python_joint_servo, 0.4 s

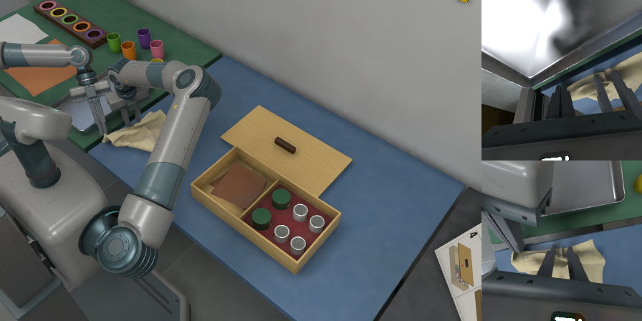R joints 113 -14 -107 89 -72 59 28, 466 268 24, 6 18 -98, 94 -33 0, 27. L joints 108 79 -110 126 127 -76 -78, 366 302 29, -28 -53 -80, 88 -47 0, 2. Torso joints 525. Base. Camera -131 -754 1153, 48 42 -77, 65 -76 -1
right.servo_j([1.968, -0.252, -1.869, 1.561, -1.255, 1.026, 0.486])
right.gripper.move(0.027)
left.servo_j([1.879, 1.383, -1.927, 2.191, 2.218, -1.324, -1.369])
left.gripper.move(0.002)
torso.move(0.525)
base.move(0.000, 0.000, 0.000)

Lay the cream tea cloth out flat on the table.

right.servo_j([1.963, -0.235, -1.797, 1.470, -1.195, 1.131, 0.236])
right.gripper.move(0.030)
left.gripper.move(0.000)
base.move(0.000, 0.000, 0.001)
